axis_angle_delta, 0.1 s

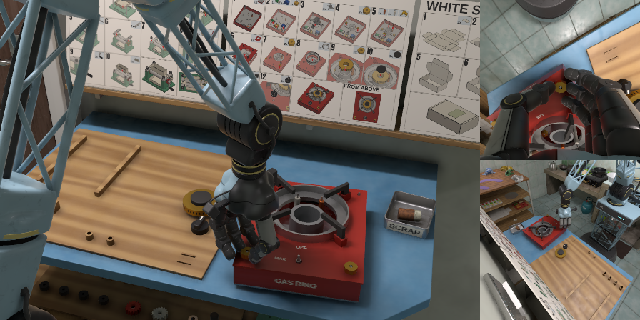R 560 -135 87, 0 0 -100, 45 89 0, 18, tips 0 -21 175, 30 16 176, 0 21 178, -30 15 176. Camera -261 -446 857, 78 31 -55, 37 -93 0

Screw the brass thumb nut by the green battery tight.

position: -0.1 0.2 0.0; rotation: 0.00 0.02 -1.00 27.0; gripper: 0.4; thumb: 0.0 0.8 -0.4; index: 0.0 0.0 0.0; middle: 0.0 -0.9 -0.2; ring: 0.0 0.0 0.0
